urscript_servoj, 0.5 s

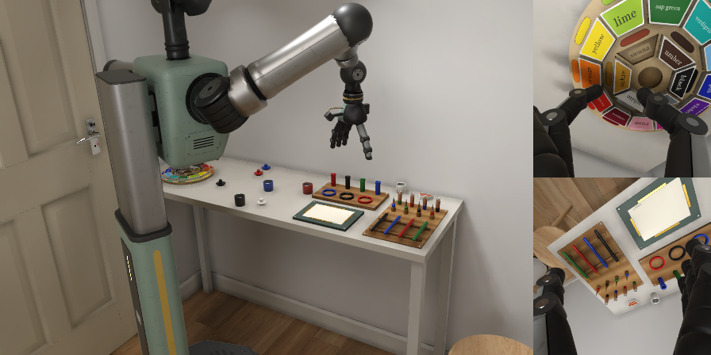R joints 125 28 -124 106 -66 24 74, 522 -155 274, 0 0 -100, 0 100 0, 126, tips 0 -75 145, 23 74 147, 0 74 147, -23 74 147. L joints 96 106 -117 102 -67 -4 52, 273 611 66, 4 -2 -100, -84 54 -4, 37, tips 0 25 145, 23 -102 129, 0 -29 148, -23 -99 132. Torso joints 767. Base. Camera -398 -1347 797, 42 82 -38, 88 -48 -6
servoj([2.1731, 0.4849, -2.1628, 1.8432, -1.1493, 0.4275, 1.2924]) # right
rq_move(0) # right
set_thumb([0.000, -0.075, 0.145]) # right
set_index([0.023, 0.074, 0.147]) # right
set_middle([0.000, 0.074, 0.147]) # right
set_ring([-0.023, 0.074, 0.147]) # right
servoj([1.6722, 1.8560, -2.0477, 1.7716, -1.1680, -0.0760, 0.9006]) # left
rq_move(180) # left
set_thumb([0.000, 0.025, 0.145]) # left
set_index([0.023, -0.102, 0.129]) # left
set_middle([0.000, -0.029, 0.148]) # left
set_ring([-0.023, -0.099, 0.132]) # left
set_torso([0.767])
set_base([0.000, 0.000, 0.0000])

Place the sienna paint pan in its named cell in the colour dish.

servoj([1.6707, 1.8672, -2.0020, 1.7870, -1.2166, -0.0733, 0.9078]) # left
rq_move(191) # left
set_index([0.023, -0.102, 0.130]) # left
set_middle([0.000, -0.024, 0.147]) # left
set_ring([-0.023, -0.103, 0.129]) # left
